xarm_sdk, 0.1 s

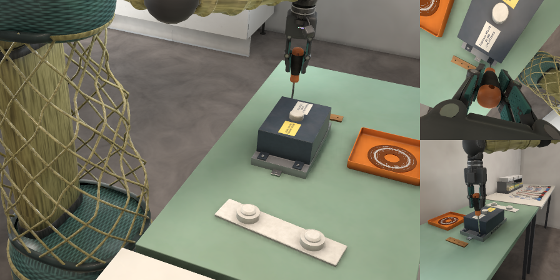R 737 98 1009, 0 1 -100, -97 -25 0, 30. Camera 1088 -1362 1701, -32 78 -54, 92 40 3
arm.set_servo_cartesian([736.6, 97.9, 1008.9, 179.9, 0.7, -75.7])
arm.set_gripper_position(231)

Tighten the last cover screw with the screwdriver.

arm.set_servo_cartesian([737.5, 96.8, 1006.6, 179.5, 0.4, -101.7])
arm.set_gripper_position(160)
